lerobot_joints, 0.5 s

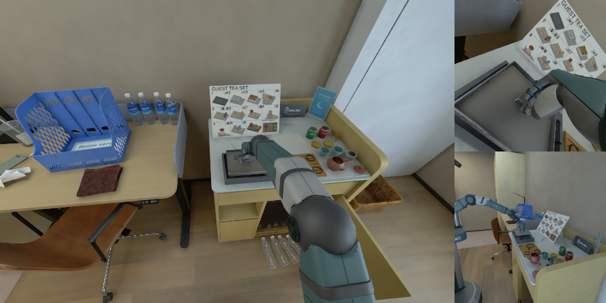R joints -67 52 64 26 -1, 342 709 69, 2 0 -100, 38 92 1, 9, tips 15 34 124, 23 58 125, 6 57 125. Torso joints 630. Base. Head 60 45. Camera -19 276 692, 35 60 -72, 87 -50 1
{"j1.pos": -66.6, "j2.pos": 51.6, "j3.pos": 64.0, "j4.pos": 25.8, "j5.pos": -1.0, "grip.pos": 9, "thumb_x.pos": 15.0, "thumb_y.pos": 33.7, "thumb_z.pos": 124.2, "index_x.pos": 23.0, "index_y.pos": 57.8, "index_z.pos": 125.0, "middle_x.pos": 5.6, "middle_y.pos": 57.1, "middle_z.pos": 125.5, "t1.pos": 630.2, "forward.pos": 0.0, "left.pos": 0.0, "turn_left.pos": 0.0, "pan.pos": 60.1, "tilt.pos": 44.6}

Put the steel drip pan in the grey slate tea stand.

{"j1.pos": -67.4, "j2.pos": 51.2, "j3.pos": 65.8, "j4.pos": 23.9, "j5.pos": -1.4, "grip.pos": 0, "thumb_x.pos": 15.5, "thumb_y.pos": 50.7, "thumb_z.pos": 118.3, "index_x.pos": 22.4, "index_y.pos": 51.3, "index_z.pos": 122.6, "middle_x.pos": 5.5, "middle_y.pos": 47.7, "middle_z.pos": 121.1, "t1.pos": 630.3, "forward.pos": 0.0, "left.pos": 0.0, "turn_left.pos": 0.0, "pan.pos": 60.0, "tilt.pos": 44.6}
